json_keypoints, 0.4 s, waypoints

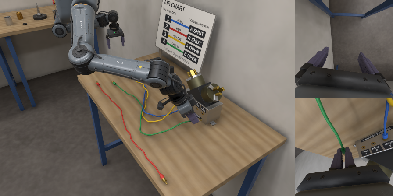R 330 -754 96, 51 -16 -85, 30 95 0, 13. L 258 190 42, 0 0 -100, -100 -1 0, 94. Base. Camera -115 -1340 747, 30 74 -61, 93 -38 -1
{"right": {"points": [268.7, -734.6, 197.4, 324.7, -769.2, 95.7, 334.4, -738.1, 95.7]}, "left": {"points": [257.8, 190.4, 161.7, 201.0, 189.4, 41.6, 315.0, 191.0, 41.8]}, "base": [0.0, 0.0, 0.000]}

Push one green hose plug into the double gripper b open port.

{"right": {"points": [275.3, -704.8, 187.3, 339.2, -713.6, 85.7, 339.0, -693.6, 85.8]}, "left": {"points": [257.9, 190.5, 162.5, 201.1, 189.5, 42.4, 315.1, 191.1, 42.6]}, "base": [-0.1, 0.0, 0.000]}
